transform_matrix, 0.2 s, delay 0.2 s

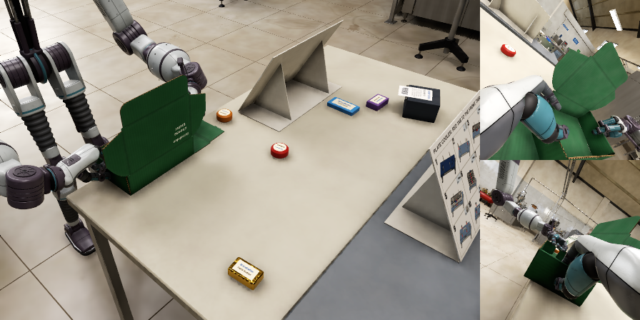R 616 -140 846, -2 59 -81, -2 81 59, 2, tips 21 45 151, 23 79 155, 9 56 81. L 604 118 876, 5 -97 -25, -100 -6 4, 24, tips 21 -27 154, 22 -90 155, 9 -54 93. Base. Camera 1503 -543 1618, -52 57 -63, 74 67 0
right matrix: -1.000 -0.018 -0.018 0.616 -0.025 0.806 0.591 -0.140 0.003 0.592 -0.806 0.846; gripper: 0.002; thumb: 0.021 0.045 0.151; index: 0.023 0.079 0.155; middle: 0.009 0.056 0.081
left matrix: 0.058 -0.997 0.049 0.604 -0.247 -0.062 -0.967 0.118 0.967 0.044 -0.250 0.876; gripper: 0.024; thumb: 0.021 -0.027 0.154; index: 0.022 -0.090 0.155; middle: 0.009 -0.054 0.093
base: 0.000 0.000 0.000

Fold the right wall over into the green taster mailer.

right matrix: -0.999 -0.033 -0.009 0.616 -0.034 0.970 0.240 -0.134 0.001 0.240 -0.971 0.845; gripper: 0.000; thumb: 0.025 0.067 0.143; index: 0.028 0.051 0.143; middle: 0.009 0.056 0.079
left matrix: 0.062 -0.997 0.046 0.603 -0.240 -0.060 -0.969 0.117 0.969 0.049 -0.243 0.871; gripper: 0.027; thumb: 0.017 -0.026 0.153; index: 0.019 -0.092 0.155; middle: 0.008 -0.054 0.093
base: 0.000 0.000 0.001
